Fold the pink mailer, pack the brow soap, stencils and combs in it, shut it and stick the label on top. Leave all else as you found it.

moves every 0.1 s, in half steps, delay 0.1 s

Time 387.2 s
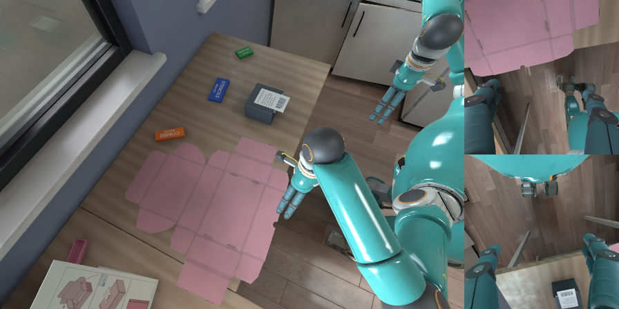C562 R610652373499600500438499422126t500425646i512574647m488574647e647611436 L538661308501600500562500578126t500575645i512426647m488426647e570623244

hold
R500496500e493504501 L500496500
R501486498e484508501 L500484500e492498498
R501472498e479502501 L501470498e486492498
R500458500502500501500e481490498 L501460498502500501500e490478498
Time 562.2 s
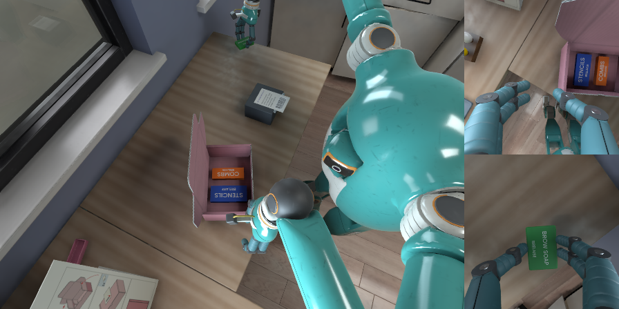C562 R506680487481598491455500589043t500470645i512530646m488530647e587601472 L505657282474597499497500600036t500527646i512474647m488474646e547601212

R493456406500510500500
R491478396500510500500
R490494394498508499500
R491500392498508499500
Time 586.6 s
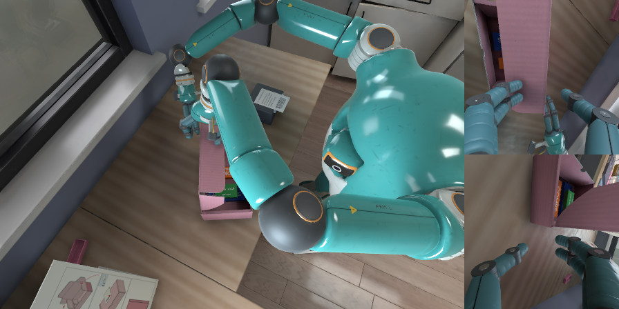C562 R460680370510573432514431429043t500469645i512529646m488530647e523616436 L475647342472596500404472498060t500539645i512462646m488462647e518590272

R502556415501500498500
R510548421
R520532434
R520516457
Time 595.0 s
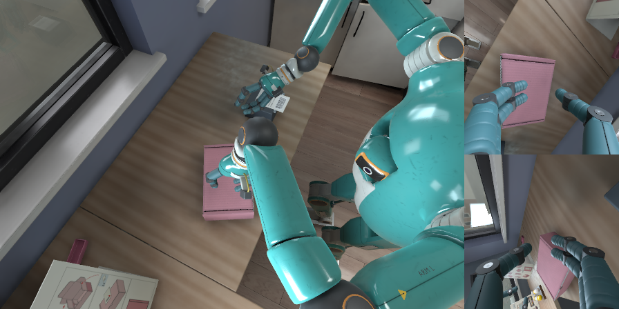C562 R510663386418553478551585514030t500476645i512523647m488522646e603599449 L495657315469595498405469495044t500531645i512470647m488470647e530593243

B452525425
B454524429
B459521436
B464518444
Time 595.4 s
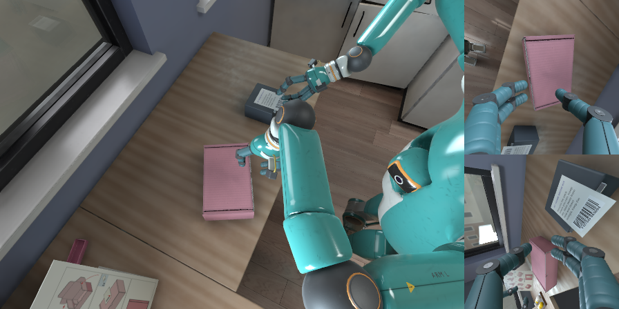C562 R543663393415553496553585503030t500476645i512523647m488522646e647599435 L513656327469595505406469515044t500531645i512470647m488470647e531593249

B471515454
B478511466
B486506479
hold
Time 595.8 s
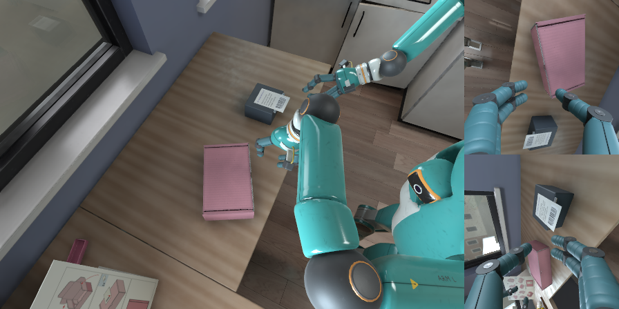C562 R560662393415553506553585497030t500476645i512523647m488522646e668599424 L523656331470595508408469525044t500531645i512470647m488470647e533593252

hold
hold
hold
hold
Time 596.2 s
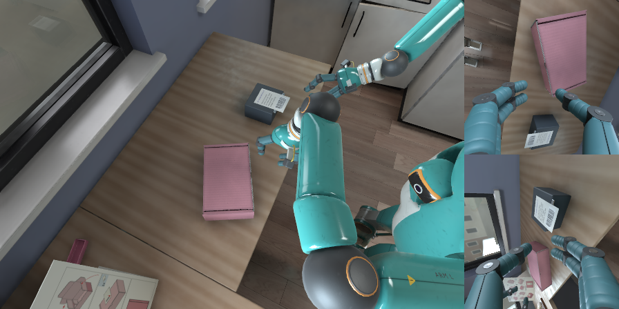C562 R560663394416553505553585497030t500476645i512523647m488522646e668599424 L522657332470595508408469525044t500531645i512470647m488470647e533593252

hold
hold
hold
hold
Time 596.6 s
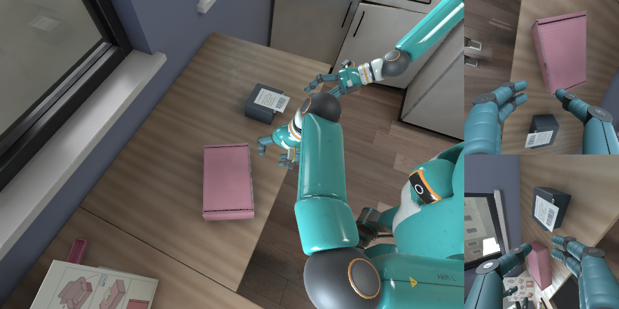C562 R560663394416553506553585497030t500476645i512523647m488522646e668599424 L523657332470595508408469525044t500531645i512470647m488470647e533593252

hold
R488532501500502500500e483536508 L462502491499494502500
R474564503500504500500e470572512 L424506484501486503500
R467578504500504500500e467592513 L407512481501482503500
R469568505501504503500e481598509 L407506481500484504500
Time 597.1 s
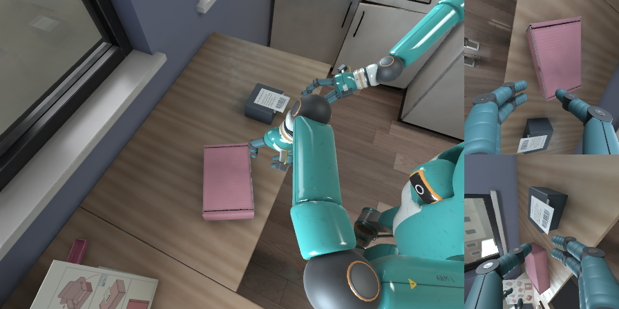C562 R558670394416554507554584496030t500476645i512523647m488522646e664606426 L515657330469595507407468521044t500531645i512470647m488470647e532595251

R485546504499504502500e491572505 L413512479500484504500
R496510503e502526501 L412500481502484505500
Re500504500 L411508478500484504500
L409510482500484504500
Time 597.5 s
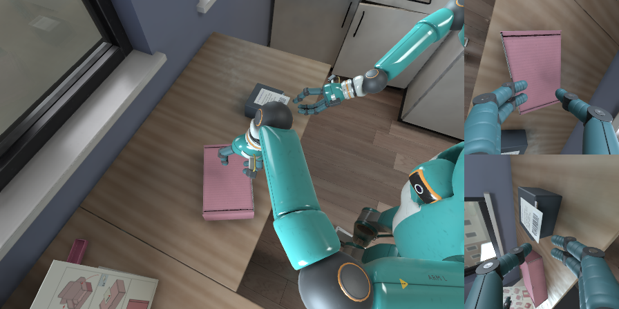C562 R554679395415553509552585495030t500476645i512523647m488522646e662620427 L492659325466594502406465507044t500531645i512470647m488470647e531598251

L411510483500484504500
L416508481500484504500
L449502487
L482500496
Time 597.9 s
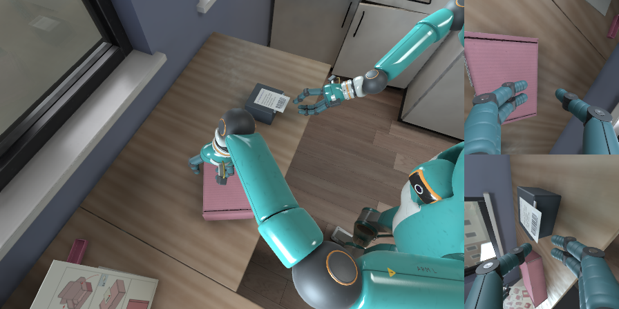C562 R553679395415553509552585495030t500476645i512523647m488522646e662620427 L474661321463593498407463497044t500531645i512470647m488470647e530602256

hold
hold
hold
hold
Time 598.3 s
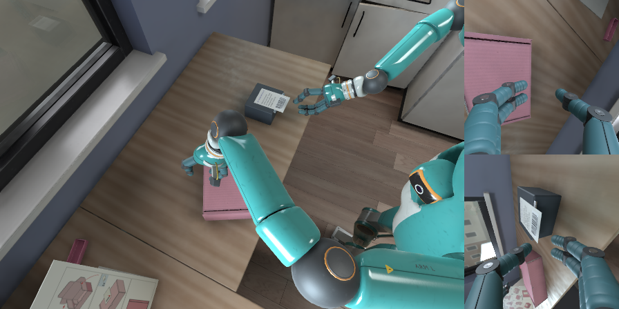C562 R554679395415553509552585495030t500476645i512523647m488522646e662620427 L473661321463593498407463497044t500531645i512470647m488470647e530602256

R486514507t500501500i500498500m500499500e492518498
R472526513t500508498i500493498m500493498e484532497
R464526516t500504500i500495500m500495500e482536496
R461516517t500504500i500495500e482532496
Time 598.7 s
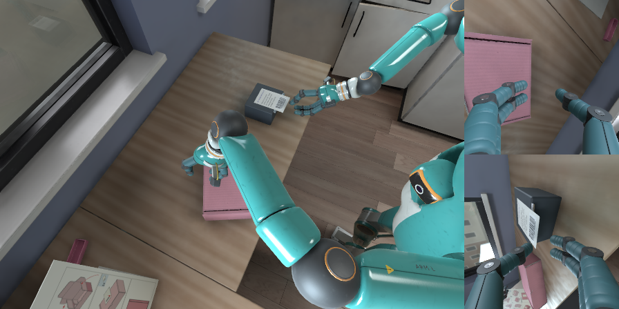C562 R549683397415553508552585495021t500481644i512519646m488518646e659625426 L473661321463593498407462497044t500531645i512470647m488470647e530602256

R463508518t500502501i500497501m500497501e483526494
R466502517t500503501i500496501m500496501e485520495
R477496511t500504500i500495500m500496500e490510498
Rt500504500i500494500m500495500e496506498
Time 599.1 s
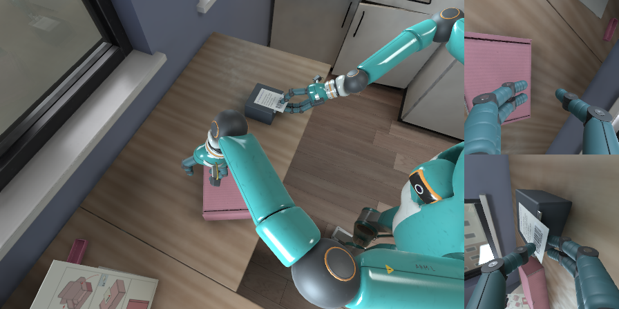C562 R542684401416553508553585495015t500483645i512515647m488515647e656630425 L473661321463593498407462497044t500531645i512470647m488470647e530602256

Rt500505500i500494500m500494500
Rt500504500i500494500
Rt500504500i500494500m500495500
Rt500505500i500494499m500494499
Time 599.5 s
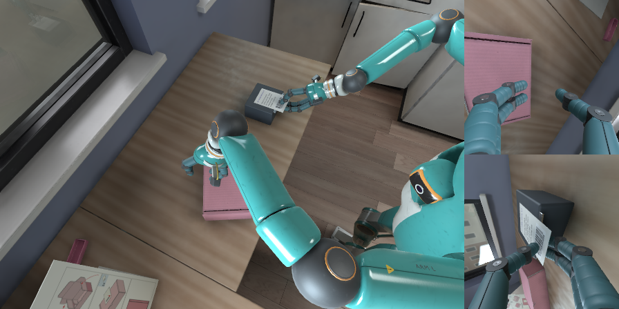C562 R542684401416553509553585495003t500488645i512508647m488509647e656630425 L473661321463593498407463497044t500531645i512470647m488470647e530602256

hold
Rt500501499m500498499
R500498500t500513493i500489494m500490495
R497486501t500524485i500480489m500482490
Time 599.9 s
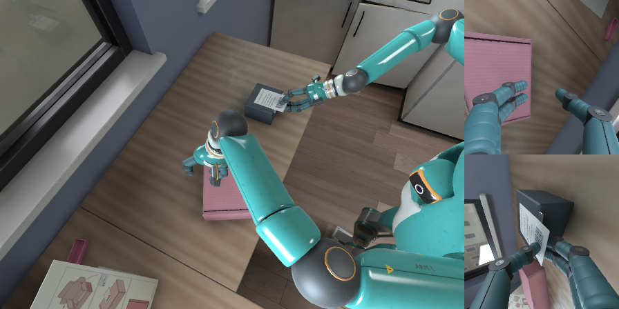C562 R542684401415553509552585495000t500490645i512506647m488506646e656630425 L473661321462593498407462497044t500531645i512470647m488470647e530602256

R494470504t500530480i500476486m500477487
R491456505i500476486m500480489
R486450507t500527482
R486448507
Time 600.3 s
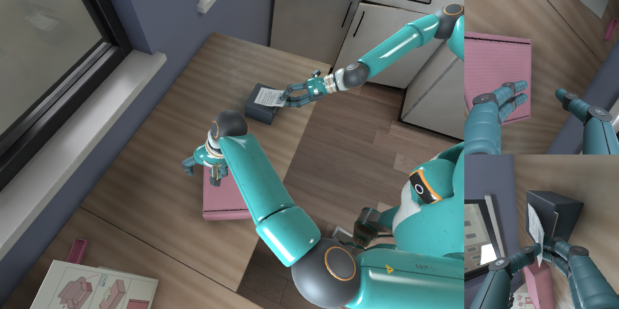C562 R540676402415553509552585494000t500493644i512504645m488504645e655624425 L473660321462593498407462497044t500531645i512470647m488470647e530602256

R487446505e493452497
R493434501
R495426491t500525484m500478487
R479442464
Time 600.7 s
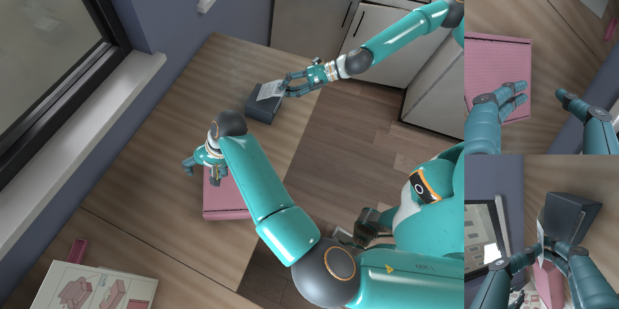C562 R538662402415553509552585494000t500494642i512504646m488505646e655614424 L473661321462593498407462497044t500531645i512470647m488470647e530602256

R456464438e441482479
R441484424e421494470
R436494419t500524486i500476486m500476486e416504463
R436496415
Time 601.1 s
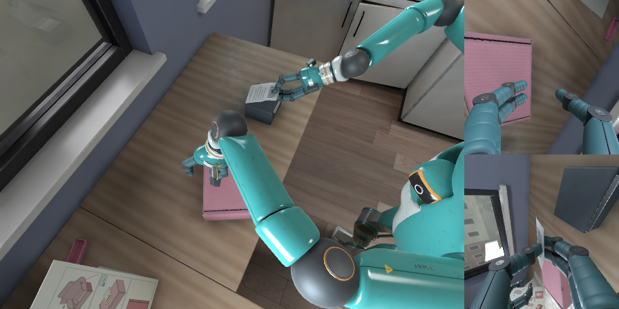C562 R526657387416553508553585495000t500495642i512504646m488505646e639612419 L473661321463593498407462497044t500531645i512470647m488470647e530602256

R439500414500498500500
R441504413501490498500e427506448
R445508415501482498500e437498451
R449510412501472498500
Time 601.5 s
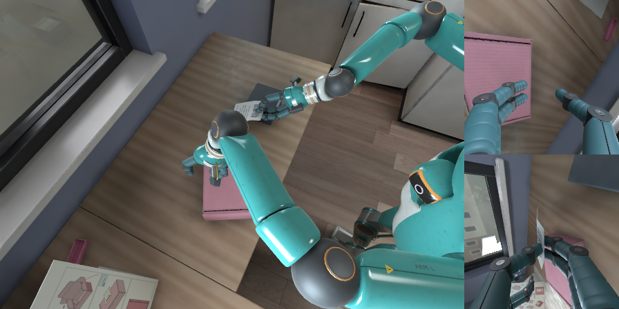C562 R515657370416554505554584497000t500495642i512505646m488506646e627614411 L473661321462593498407462497044t500531645i512470647m488470647e530602256

R451516411500466496500
R451510411500464496500
R455516408501464494500t500523486i500475485m500475485e450488437
R455518408501466494500e451490431
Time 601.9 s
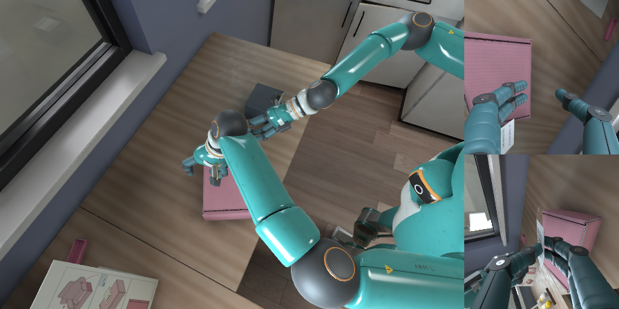C562 R503661348420557482556582513000t500495642i512505646m488506646e612613396 L473661321462593498407462497044t500531645i512470647m488470647e530602256

R456514415501468498500e454506432
R474508448500478500500e473512459
R492500483
hold
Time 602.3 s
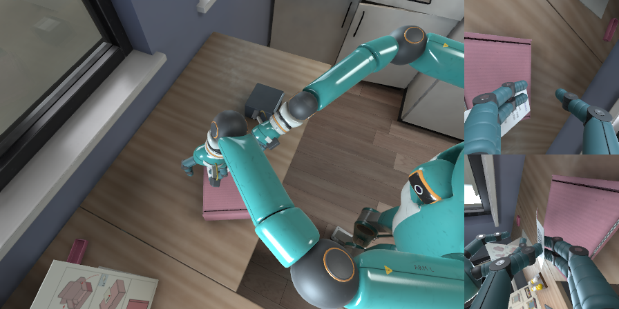C562 R496663336425558469554581522000t500495642i512505646m488505646e606613387 L473661321462593499407462497044t500531645i512470647m488470647e530602255

R502502501
hold
hold
R500520496490514498500t500522487m500475484
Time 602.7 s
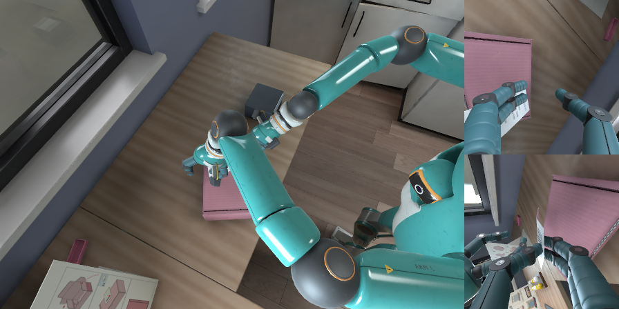C562 R497663336425558469554581522000t500495642i512505646m488505646e606614387 L473661321463593498407463497044t500531645i512470647m488470647e530602256

R503538493479526497500 L500504504
R506544492481524498500 L498526528
R509540495488516501500 L496550551
R510538498 L495564557
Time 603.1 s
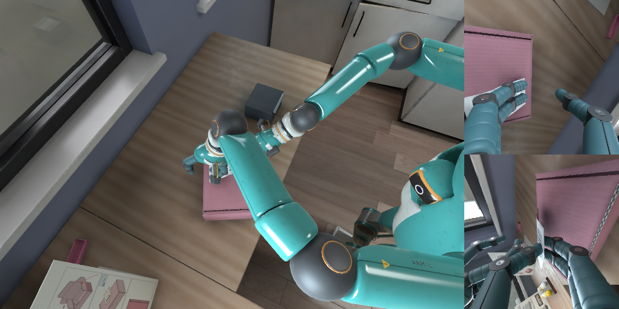C562 R498671334421556475557582504000t500495642i512505646m488505646e606620387 L473666326463593498407463497044t500531645i512470647m488470647e530605262

R512534503496502503500 L498562547
R509518500 L501552527
R504508500 L505546509
L504534502
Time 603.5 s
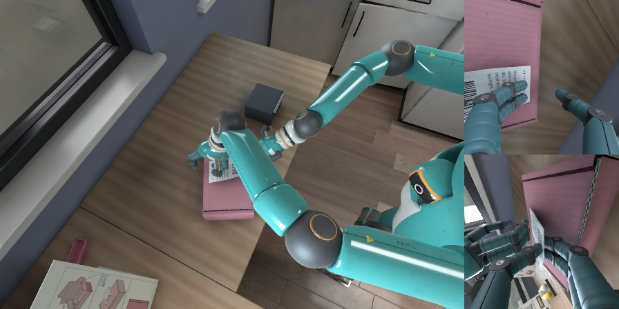C562 R499676335420554475556583502000t500495642i512505646m488505646e607626389 L473678333462593498407462497044t500531645i512470647m488470647e530612269

L503526499
Rt500521488i500475484m500474483 L500514500
hold
L498510499500498500500
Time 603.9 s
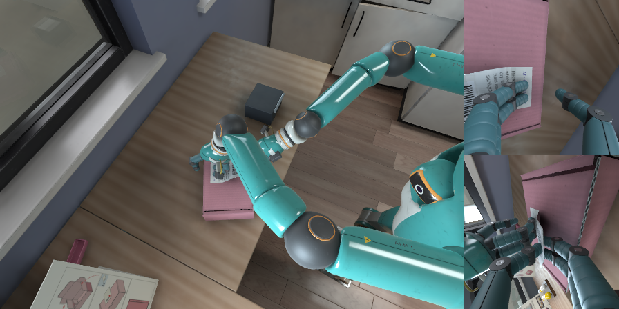C562 R499676334420554475556583502000t500494643i512504646m488505646e607626389 L474680333463593499407463497042t500531645i512472646m488471646e530613269

hold
Li500497501
Rt500517491i500481489m500480488 Lm500497501
Rt500506498i500493497m500493497 Li500496501
Rt500499500i500501500m500501500 Li500495501m500496501
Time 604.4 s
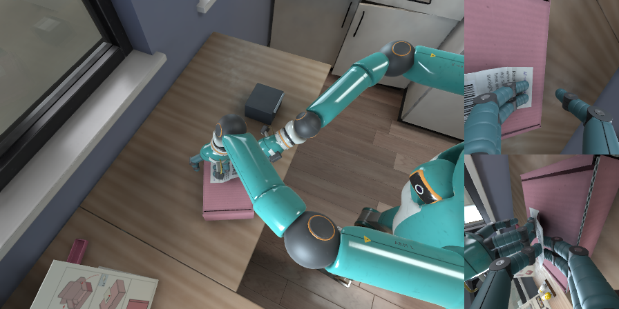C562 R499676334420554475556583502000t500494643i512504646m488506646e607626389 L474680333463593499407463496042t500531645i512472646m488472646e530613269

Rt500498500i500502500m500502500
Rt500497500i500503500m500503500
R498500499t500496500i500504499m500503499 Li500494501m500495501
Rt500490501i500511499m500509499 Li500494502m500495502
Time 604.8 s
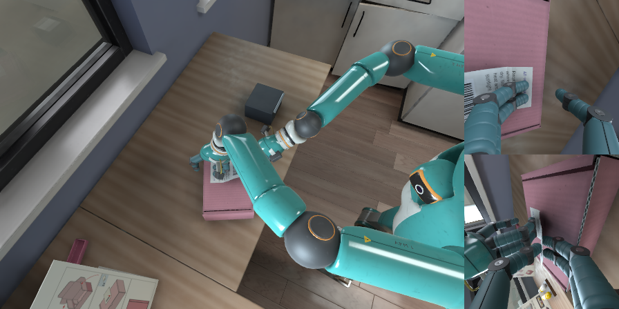C562 R499676335420554475556583502000t500491643i512507647m488509647e607626389 L474680333463593499407463496042t500531645i512472646m488471646e530613269

Rt500492502i500512500m500507500
Ri500511500 L498508499i500493502m500495502
Ri500507500m500502500
Ri500505500 Lm500495501
